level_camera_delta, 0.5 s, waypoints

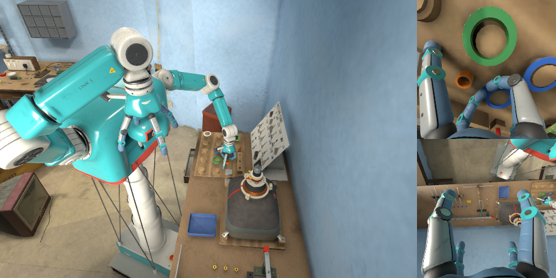R -151 388 492, 0 100 0, 80 -1 60, 126, tips 0 -73 123, 72 0 123, 0 72 123, -72 0 123. L 107 1078 1125, -1 100 1, -94 -1 35, 5, tips 0 9 111, 91 0 113, 0 -10 111, -90 0 114. Base. Camera 1806, -1 63 77, 100 1 0

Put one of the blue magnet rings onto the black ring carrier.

R500500500500500500500 L499495499500501500495t500496497i492500505m500505496r504500503 B500500500
